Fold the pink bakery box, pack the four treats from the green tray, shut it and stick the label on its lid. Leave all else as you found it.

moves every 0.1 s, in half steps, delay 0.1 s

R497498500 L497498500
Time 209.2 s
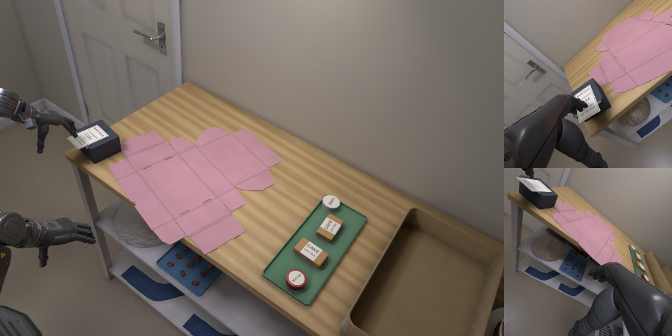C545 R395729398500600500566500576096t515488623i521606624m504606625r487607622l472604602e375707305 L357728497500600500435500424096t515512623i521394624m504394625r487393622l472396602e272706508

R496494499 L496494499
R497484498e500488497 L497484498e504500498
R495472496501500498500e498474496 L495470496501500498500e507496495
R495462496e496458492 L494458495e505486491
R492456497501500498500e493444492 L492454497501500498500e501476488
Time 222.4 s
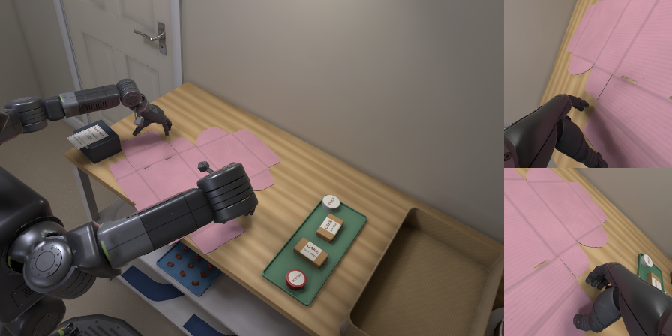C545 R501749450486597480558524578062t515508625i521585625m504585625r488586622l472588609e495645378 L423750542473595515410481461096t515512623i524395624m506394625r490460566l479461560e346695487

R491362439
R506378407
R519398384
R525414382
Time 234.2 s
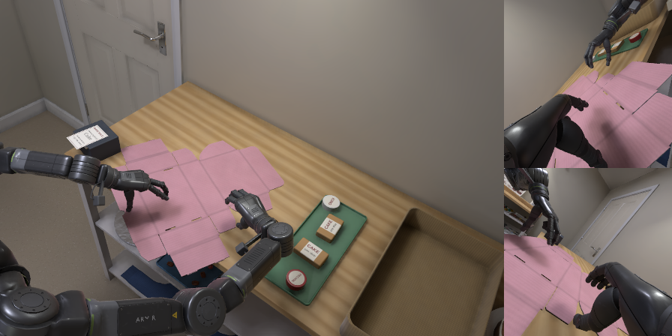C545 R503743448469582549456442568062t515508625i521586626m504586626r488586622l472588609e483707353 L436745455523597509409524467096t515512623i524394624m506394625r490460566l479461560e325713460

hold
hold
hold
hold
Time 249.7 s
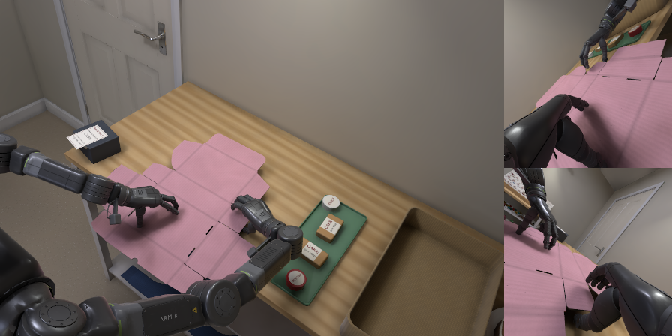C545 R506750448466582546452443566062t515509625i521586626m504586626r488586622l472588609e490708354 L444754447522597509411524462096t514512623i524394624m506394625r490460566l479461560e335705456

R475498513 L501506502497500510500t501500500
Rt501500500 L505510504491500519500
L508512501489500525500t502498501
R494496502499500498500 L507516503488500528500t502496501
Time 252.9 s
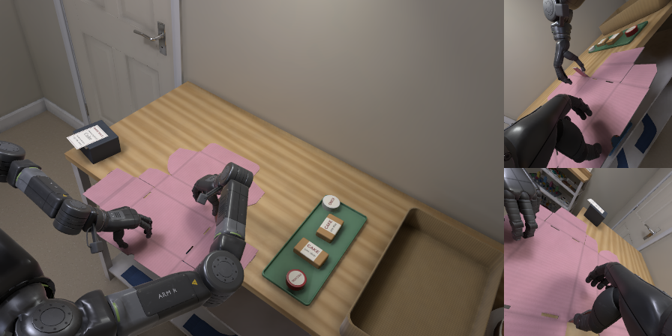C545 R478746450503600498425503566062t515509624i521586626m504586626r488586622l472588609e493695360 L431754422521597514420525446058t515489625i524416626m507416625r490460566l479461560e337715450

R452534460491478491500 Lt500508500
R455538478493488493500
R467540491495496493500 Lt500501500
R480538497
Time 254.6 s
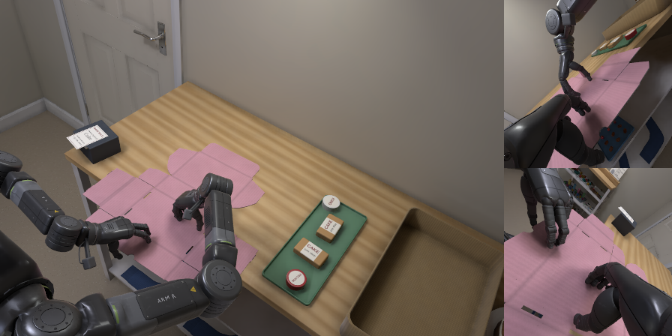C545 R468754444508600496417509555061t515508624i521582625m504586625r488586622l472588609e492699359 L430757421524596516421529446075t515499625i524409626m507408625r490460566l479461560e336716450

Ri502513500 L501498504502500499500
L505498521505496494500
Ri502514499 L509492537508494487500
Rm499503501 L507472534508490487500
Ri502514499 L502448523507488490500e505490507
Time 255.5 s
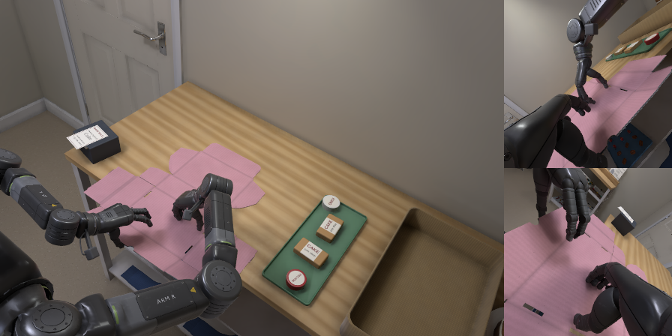C545 R468754444508600496417509556063t515508624i521585626m503588625r488586622l472588609e492699359 L432744428530592525430539440082t517505624i524409626m507408625r490460566l479461560e339713452

L529460565498482504500t496486501e528474515
L528476571496480505500t497486501e525480511
Rm501499500 L528490574496482505500t497488500e520484508
Ri502511498 L522504573495484506500e512488506
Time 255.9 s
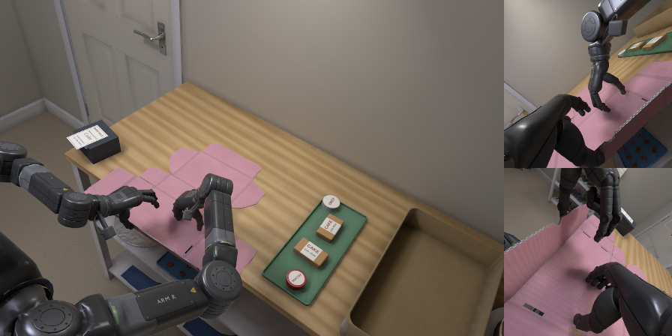C545 R468754444508600497417508556063t515508624i521587626m503587626r488586622l472588609e492699359 L437737440524593526437536431075t516498624i524409626m507408625r490460566l479461560e344709454

Rm501498500 L517514569493486507500e506490505
L512522562492488506500e502494503
Ri501510499 L507522549493492505500t496495500
Ri501510499m501498501 L503516532495498503500
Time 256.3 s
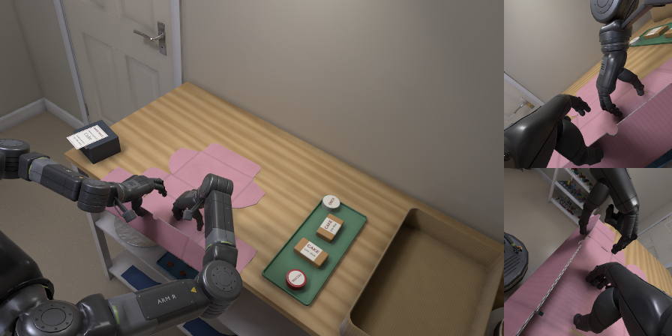C545 R468754444508600496417508556063t515508624i521587625m504587625r488586622l472588609e492699359 L440740451518596523442529424071t515494624i524409626m507408625r490460566l479461560e345707454

Rm501498501 L495504513495504503500t496497501
Rm501497501 L486492498495510506500t497498501
Ri501509500 L476482480488520511500t497500501
L470480468483530517500t498501500
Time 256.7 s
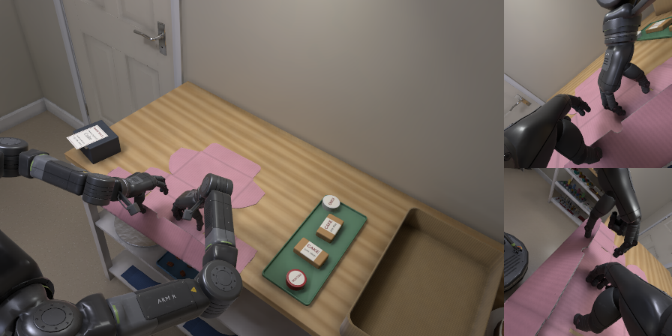C545 R468754444508600496417508556063t515508624i521586625m504586625r488586622l472588609e492699359 L439741452515597518438524425070t513493625i524409626m507408625r490460566l479461560e342705456

L468484459481540521500t499501500
R500524493 L472484456482550520500t500501499
R504502492493496493500 L487478475487564519500t500501499
R516478491494494495500i500509500 L504472499492574516500e478442521
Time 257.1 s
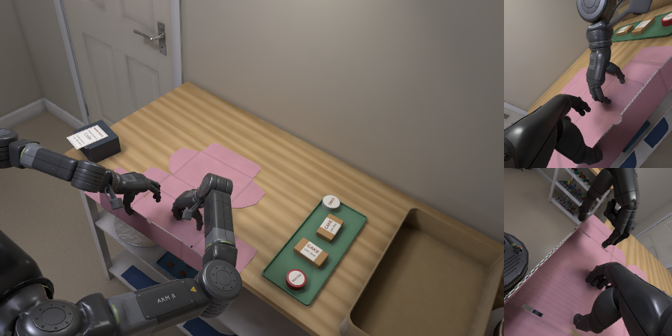C545 R468754444508600496417509555063t515508624i521587625m504586625r488586622l472588609e492699360 L433738444506600504418507444073t513496625i524409626m507408625r490460566l479461560e336699459

R541464488m501498501 L525476512497582510500t501501500
R567456487499498498500i499495500m500501500 L537488511502584503500
R582464484i499492500 L545500508504584499500t501501500
R585470489503500500500i500492500 L547504508505584497500t501501500
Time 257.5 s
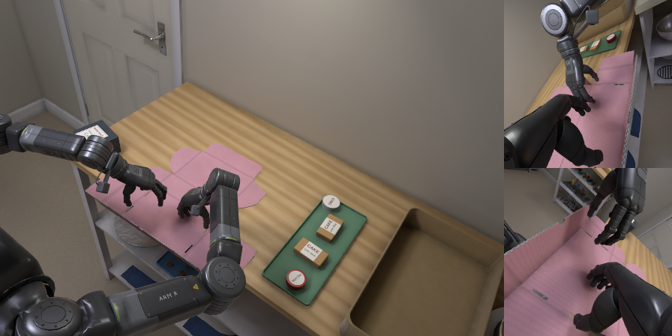C545 R477748442510599494416511553065t515508624i521592625m505585626r488586622l472588609e494695358 L438735446500600502400500494074t514497624i524409626m507408625r490460566l479461560e338691461

R575476513505500497500 L547506511505584497500
R561480540509500491500i500498500 L544512510505582497500
R546482561509500489500 L540534508505574497500
R539482563511500487500 L532560507503564498500
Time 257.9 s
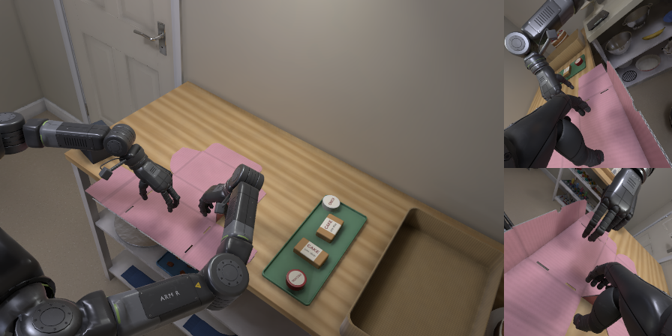C545 R492744446512599498416512553062t515508624i521586625m505585626r488586622l472588609e492691364 L447737448503600504412501548075t515498624i524409626m507408625r490460566l479461560e350692460

R524488541506500491500 L520584503504540499500
L507592500
L499582498
L498558497
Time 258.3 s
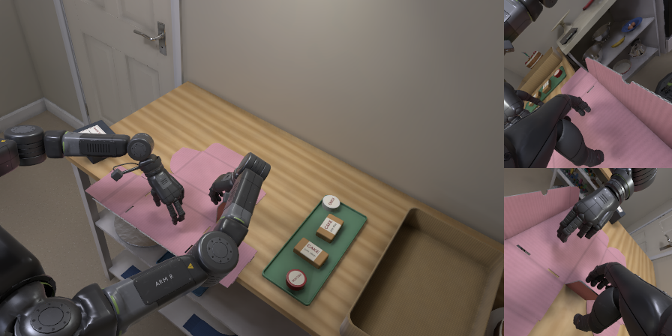C545 R497742454517599501417514554062t515508624i521586625m505585626r488586622l472588609e488688369 L451753449504600504426500567075t515498624i524409626m507408625r490460566l479461560e357700456

L496534501
Li499498500
R502502503500500500500 L494534502i499497500
Lt501499501
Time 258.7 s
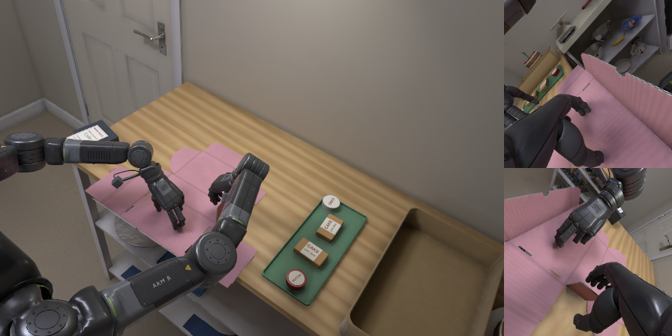C545 R496742453517598501417514554062t515508624i521586625m505585626r488586622l472588609e488688370 L451755448506600504426502567075t514499624i524410626m507408625r490460566l479461560e357701455

Li499496500
Lt502498501
L494536502501500502500
R504502502 Li499495500
Lt502498500
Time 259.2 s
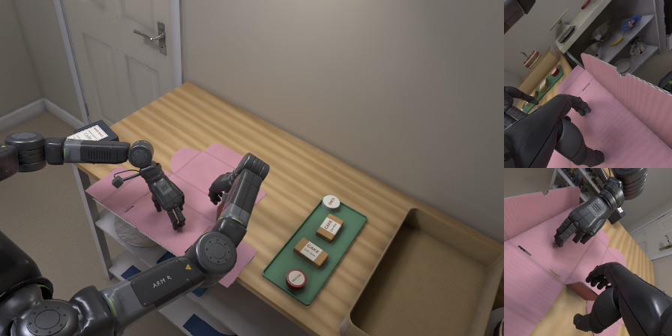C545 R496742453518598501417514554062t515508624i521586625m505585626r488586622l472588609e488688370 L452755448506600504426501567075t514499625i524411626m507408625r490460566l479461560e357701455

Li499494499
R501500502
Lt502497500i498494499
Li498494500
Rt502515500i500493500m500509500r500509500l501508497 L494534502t502497501
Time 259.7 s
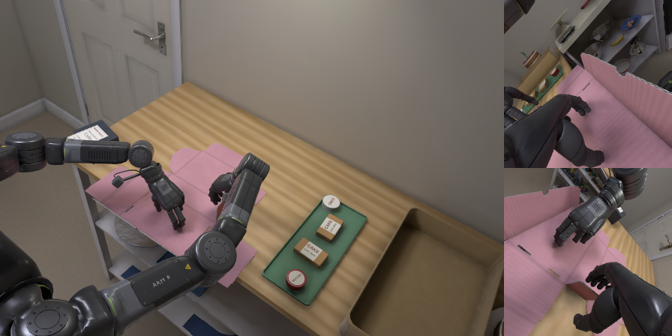C545 R496742453518598501417514554062t515508624i521586625m505585626r488586622l472588609e488688370 L451755448506600505426501567075t515499624i524409625m506408625r490460566l479461560e357701455

Rt500512501i502496501l502508497 Li498494500
Rt501518499i503491500m500509500r500509499l502508497 Li498494499
Rt502518497i502491499m500509499r500506500l500507497 Lt502497501
Rt503518496i501491499m500509499r500505500l499507497 Li500497500
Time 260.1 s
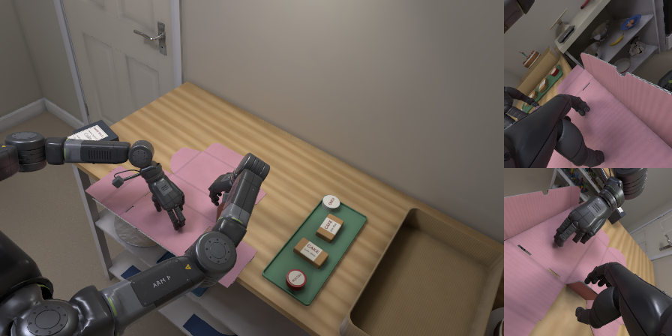C545 R496742453517598501417514554048t516524624i523578626m504595626r488596621l474597606e488688370 L452755448505600505426501567078t515499624i522405625m507409625r490460566l479461560e358700455

Rt503517496i500491499m500509499 Li501499501
Rt503516495i499492498r500503500l499505498 Lt502496501i501500501m499499501
Rt502515495i499492498m500504500r500503500 Lt502496501
Rt502514495i499492498r500503500 Li501501500
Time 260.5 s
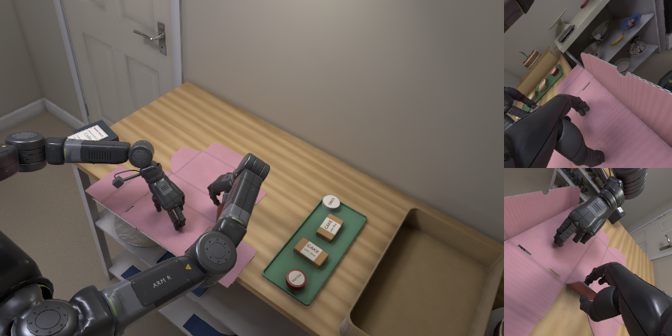C545 R496742453518598501417514554026t520545619i523567624m504605625r487601622l472603603e488688370 L452755448506600505426501567078t515499624i523405626m507408625r490460566l479461560e358700455

Rt502513494i499492497r500503500l500500501 Li501502499
Rt502514493r500503500l500498501 Lt501495500
Rt501514492r500503500l500499501 Li501503500m499499500
Rt500514492r500503500l500501499
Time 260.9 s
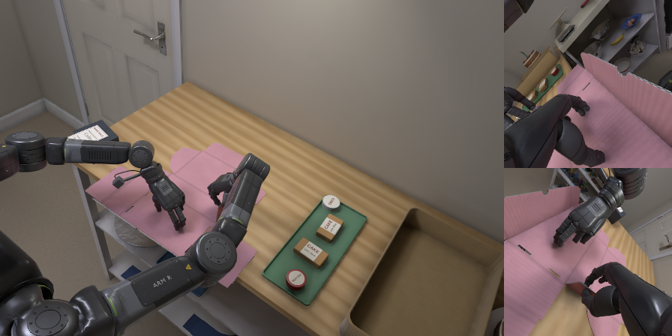C545 R496742453517598501417514554019t521553617i523567623m504606625r487605622l472602604e488688370 L452755448505600506426500567078t515500624i523405624m506409625r490460566l479461560e358700455

Rt500514492 Lt501494501i501504501m499498501
Rt500514492 Lt501494501i501505501
R500498500t500514492 Lt501493501
R494494487500504500500e521500475 Li501506501
